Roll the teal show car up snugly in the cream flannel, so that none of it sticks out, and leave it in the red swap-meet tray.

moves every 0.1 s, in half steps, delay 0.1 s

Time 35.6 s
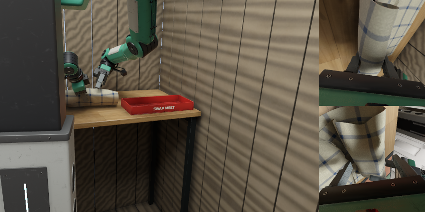C516 R432578560478575437534445423098e494519514 L419585554513581557465451579047e331520481

R527478500566500529500 L503496490441502473500e492464539
R520486490575500534500 L502496492436500471500
R512496481581500536500 L502494492432500470500
R499508477581500536500 L502494492430500469500
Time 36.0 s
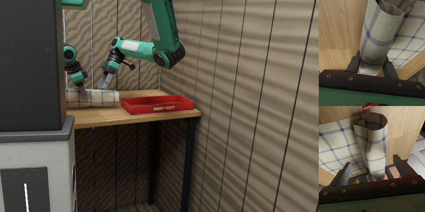C516 R437574561462589474540491409098e513525500 L420585553528594521460491591047e330514487

R486516477577500535500e557530367 L502494492433500468500
R472524483570500531500e522530383 L502494492438500470500
R461532490561500526495e498528409 L502492492443500474500
R449536501543500518500 L502494494452500479500
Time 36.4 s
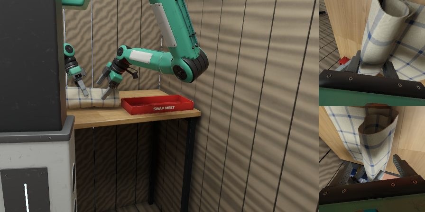C516 R434578556438574527534556424098e527533468 L420584551551581472465550579047e344512494

R442540511527500513460 L504492493462502482500
R454532513517500507460 L507492490476504484500
R482510505508502502460
L500496494
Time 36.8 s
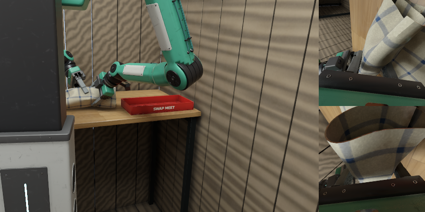C516 R425585558433563538529570435069e521536466 L421584551559567455471570565044e353510497

R497496497500500500500
hold
L501498496498500499500
hold
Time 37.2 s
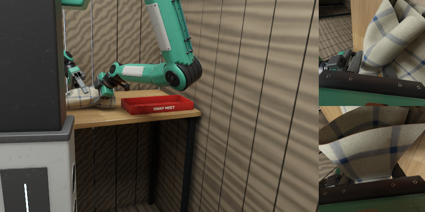C516 R425585558433563539529571436068e521536466 L420583551559567454471570565043e353510497

hold
L502498494501502498520
hold
hold
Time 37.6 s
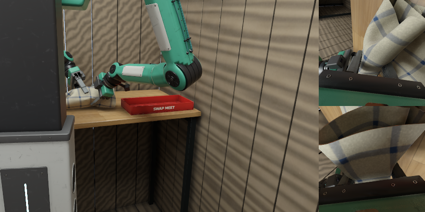C516 R425585558433563539529571436068e521536466 L421583551559566454471570565054e354510497

hold
L497498497499500502534
R501498496490500497500 L485488500503500503500
R502500494476500490500 L468474507513500506500
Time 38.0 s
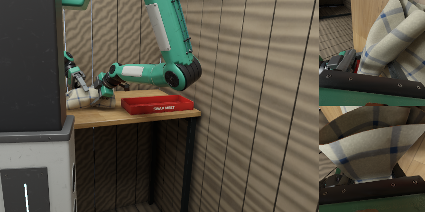C516 R424585558433563539529571436068e521536466 L421584551559566453472571565084e354510498

R500500494463500484500 L458468508526498510500
R499500491454500479500e472496556 L458468499541498517500
R501500490447500477500 L468474490554498521500
R504500489441500475500 L483478482566498523500
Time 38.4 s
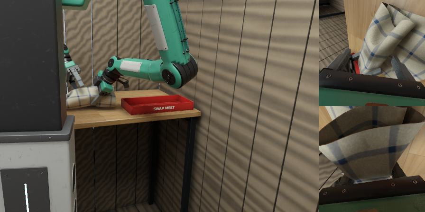C516 R425586557440577522535549420068e517536474 L413578553553579468466554577097e337511493

R504498487439500474500 L497484478572498523500
R506496487440500472500 L509490480574500524500e444498465
R504494487440500472500 L516498482574500524500e469508471
R506494489439500474500 L524506491573502521500
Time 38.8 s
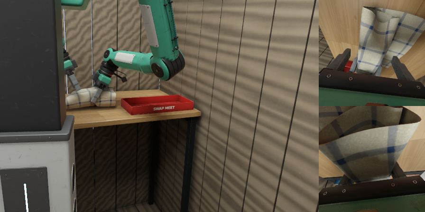C516 R426586555457589484540503408068e508532491 L412575549537592514460502591097e319511484

R504494487439500474500 L530514499573502521500
R504490489443500475500 L532518512569502520500
R504490489445498476500 L536522520561502519476
R503490490452498479500 L532526531545502516500
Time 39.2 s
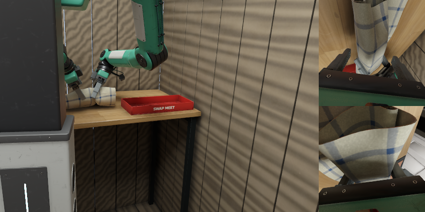C516 R427586553473579445536455418068e493526507 L418578549524577559465450579097e322520475

R502492492462500482500 L527530540530500512460
R502494494478500489500 L516520530515500507460
L506508513505500504490
L499502504501500503490
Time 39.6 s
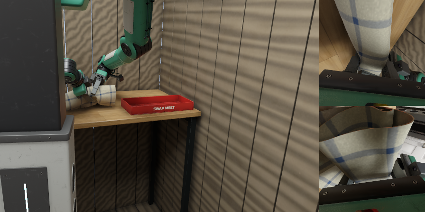C516 R428585552483563424528430435068e479518516 L424583555520562576471430565049e333526473

L499502502500500500490
L501504504500500500490
L500504506
hold
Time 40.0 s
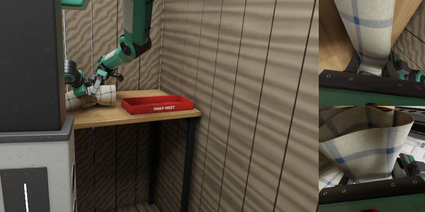C516 R428585552483563424528430435068e479518516 L424583555519561576471429564049e333526472

hold
hold
hold
R496496492499500502514
hold
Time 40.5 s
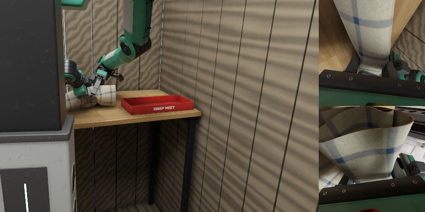C516 R428585552483563424528430435068e479518516 L424583555519561576471429564049e333526472

hold
hold
R505492506504500501515 L498496499494500498500
R514476528511500504500 L499496497482500492500
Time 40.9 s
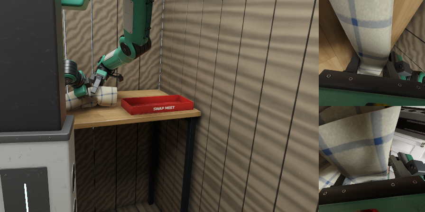C516 R427584552482563425528430434097e479518516 L424584556519563575471431566048e333526473

R526464544522500509500 L501498496467500485500e485472533
R533462542537500516500 L502500494456500480500
R537468529552500523500 L502500494448500477500
R536474512562500528500 L503498490443500475500
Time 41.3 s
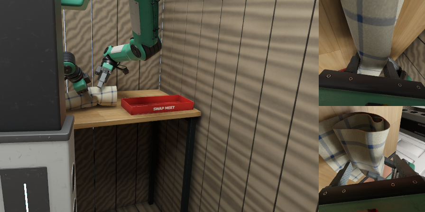C516 R433578561477576439534448422097e489519515 L424584556527578556464454581048e331521478

R532478500568500530500 L505496491440500472500
R523488488576500531500 L503496490436500471500e513482525
R512498481583500529500e597534373 L503496490432500470500e529496515
R497510476588502520500e573534362 L504496489431500467500
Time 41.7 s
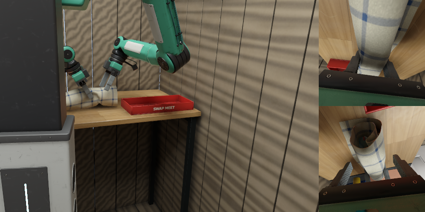C516 R439574560458590485540504408097e514527497 L424585555544588517459503591048e330514486

R481518475587508509500e541534366 L502492492434500469500
R464526480580514500500e496538375 L502492494440500470500
R454532492568518497495e453542391 L502494494447502475500
R449538507547516496500e426540424 L502494494456500480500
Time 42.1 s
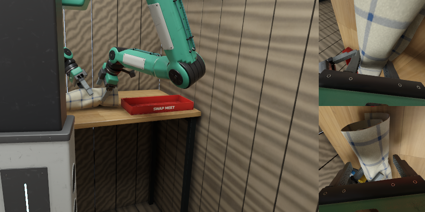C516 R434578556454579541533558425097e524534468 L425584553562575477466553578048e340514491

R453542515528512496460 L502494494465500485500
R471526512513508498460 L499496496482500492500
R488506505506504500478
R496500501
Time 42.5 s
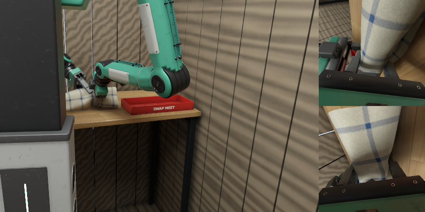C516 R428584559460570559529570435068e511541456 L425584554568563464470570565048e351512495

R496500501502500501500 L506496489497502497500
L505496491
hold
hold
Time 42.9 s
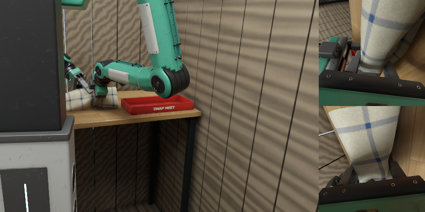C516 R428584558460571558529570435068e511541456 L425584554569563464471570565048e351512495

hold
L505494491499502497515
hold
hold
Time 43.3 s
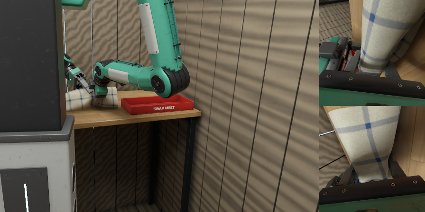C516 R427584559460570559529571435068e511541456 L425584553569563463471570566062e351512495

L499498496498500499500
R501498498 L497496497498500499509
R501498498498500499500 L483488501
R501498498493500496500 L465478506500500500521
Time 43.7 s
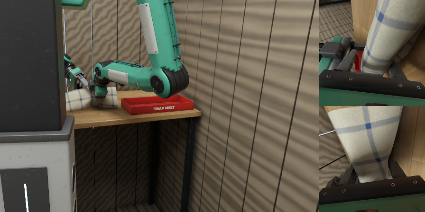C516 R427585559460570559528571435068e510541456 L425583553569562462472571565072e352512495

R499496497482500490500 L441464508503500503500
R498492499471500486500 L420452512506502506503
R500482500461500483500 L410446511517504514500
R506468502454498479500 L406448504527504521500
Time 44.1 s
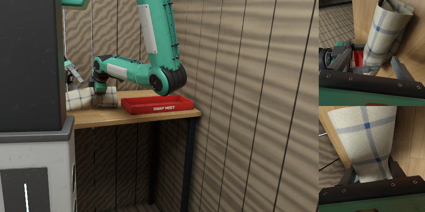C516 R427584559466581547533557425068e509540463 L411575556566566464470567568096e341511494

R513444504450498478500 L405450489535506528500e381466473
R522422509450500478500 L404450478540508534500
R534414517454500481500 L404450472542508534500
R550422527459500483500 L414454473538508531500
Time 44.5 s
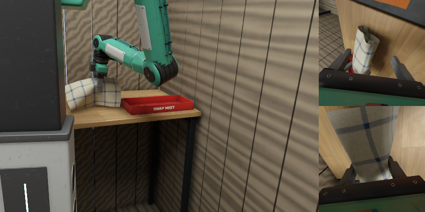C516 R431572561480597514540521411068e504537482 L391565554548586483461538584096e315504488

R575444541471500486500e500464571 L437466480528506524500
R596464554483500493500e523466552 L462478488518504516500
R610482558492500498500e543468537 L485490493
R615492562e548470528 L499496496501500503500
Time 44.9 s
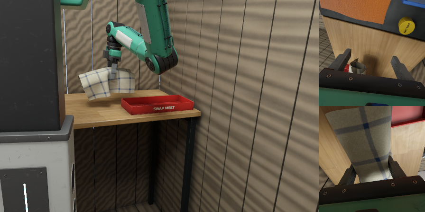C516 R451562573488599495542500409068e507528499 L378558550533594499460515590096e299497481

R615498562 L503498497500500500500
R615498562
R609500560
R600506555 L499498497
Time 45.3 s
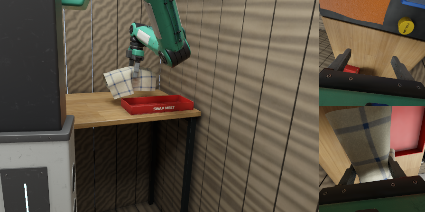C516 R473562585488599495542500409068e515523503 L378558550533594499460515590096e299497480

R591512550
R575516541
R550512527
R531504516
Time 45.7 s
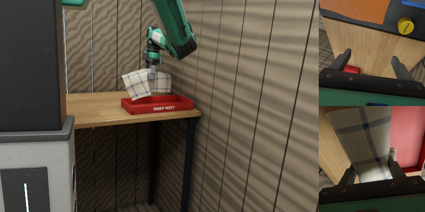C516 R491566596488599495542500409068e521516508 L378558550533594499460515590096e299497480

R511500504
R503498499
hold
hold
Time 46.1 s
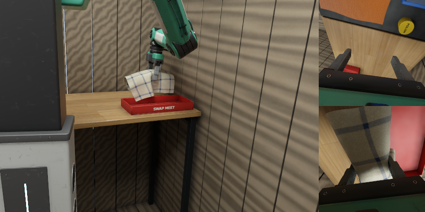C516 R494566597488599495542501409068e522515509 L378558550533594499460515590096e299497480

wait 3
R501506490
R506518481
R513538466
R521550454
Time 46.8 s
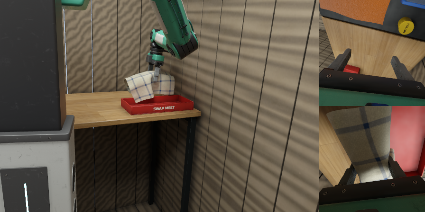C516 R494569596489599495542500409068e523516507 L378558550533594499460515590096e299497480

R528546440e520526450
R533534431
R533526424
R533524424
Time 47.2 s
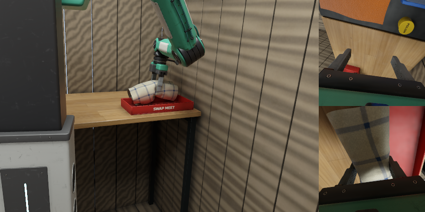C516 R500579584488599496542501409068e528521496 L378558550533594499460515590096e299497480

R526528437
R520534452
R515536467
R508534482
